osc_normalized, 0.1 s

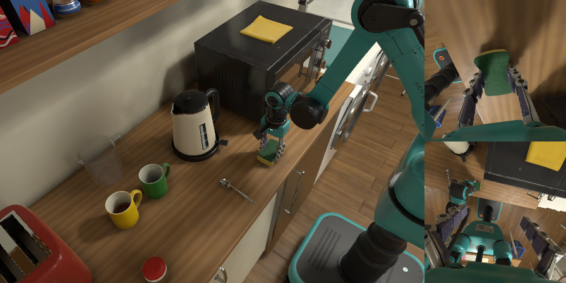R 496 -16 485, 0 0 -100, 0 -100 0, 116. L 477 151 21, 0 0 -100, 100 0 0, 45. Camera 180 809 846, 45 -51 -74, -78 -62 -4

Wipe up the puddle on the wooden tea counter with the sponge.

[0.000, 0.000, 0.000, 0.000, 0.000, 0.000, -1.00, 0.006, 0.002, -0.001, 0.000, 0.000, 0.000, -0.47]
